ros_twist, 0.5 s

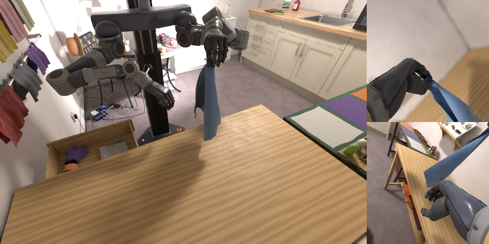R 389 -32 933, 11 13 -98, 64 75 17, 29, tips 15 25 125, 21 69 125, 4 69 125, -13 70 122, -28 72 109. L 558 103 1187, 53 -25 -81, -73 35 -59, 0, tips 15 -43 122, 20 -56 124, 4 -58 124, -13 -55 122, -27 -57 109. Base. Camera 1076 -200 1449, -69 26 -67, 37 93 -3

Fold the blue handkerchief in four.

right_twist: {linear: {x: 0.000, y: -0.001, z: 0.000}, angular: {x: 0.00, y: 0.00, z: 0.00}}
right_gripper: {position: 0.029}
right_thumb: {thumb_x: 0.000, thumb_y: 0.000, thumb_z: 0.000}
right_index: {index_x: 0.000, index_y: 0.000, index_z: 0.000}
right_middle: {middle_x: 0.000, middle_y: 0.000, middle_z: 0.000}
right_ring: {ring_x: 0.000, ring_y: 0.000, ring_z: 0.000}
right_little: {little_x: 0.000, little_y: 0.000, little_z: 0.000}
left_twist: {linear: {x: 0.000, y: 0.000, z: 0.000}, angular: {x: 0.00, y: 0.00, z: 0.00}}
left_gripper: {position: 0.000}
left_thumb: {thumb_x: 0.000, thumb_y: -0.003, thumb_z: 0.000}
left_index: {index_x: 0.000, index_y: 0.000, index_z: 0.000}
left_middle: {middle_x: 0.000, middle_y: 0.000, middle_z: 0.000}
left_ring: {ring_x: 0.000, ring_y: 0.000, ring_z: 0.000}
left_little: {little_x: 0.000, little_y: 0.000, little_z: 0.000}
cmd_vel: {linear: {x: -0.030, y: -0.007}, angular: {z: 0.121}}
